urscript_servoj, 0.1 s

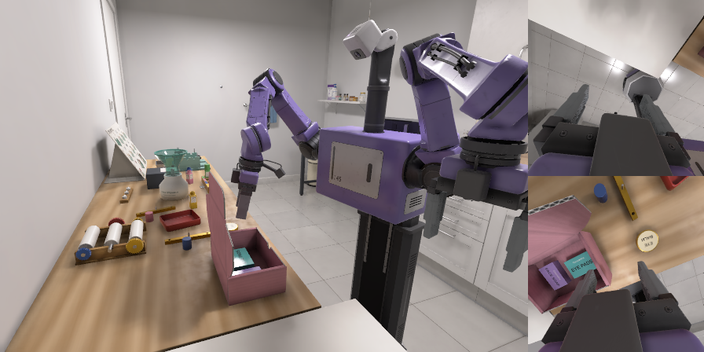R joints 146 18 41 110 -35 -68 107, 478 -109 119, 18 -9 -98, -47 -88 0, 76. L joints 164 -14 -43 106 47 -87 -22, 399 430 240, 0 0 -100, 0 -100 0, 94. Torso joints 676. Base. Camera 855 575 447, -53 -80 -28, -83 55 1
servoj([2.5554, 0.3151, 0.7090, 1.9195, -0.6109, -1.1931, 1.8695]) # right
rq_move(49) # right
servoj([2.8651, -0.2398, -0.7513, 1.8458, 0.8204, -1.5112, -0.3867]) # left
rq_move(0) # left
set_torso([0.676])
set_base([0.000, 0.000, 0.0000])

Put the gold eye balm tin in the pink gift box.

servoj([2.6680, 0.4517, 0.5854, 2.0547, -0.6489, -1.1826, 1.8863]) # right
servoj([2.8656, -0.2406, -0.7516, 1.8457, 0.8201, -1.5112, -0.3865]) # left
set_base([0.000, 0.000, -0.0002])
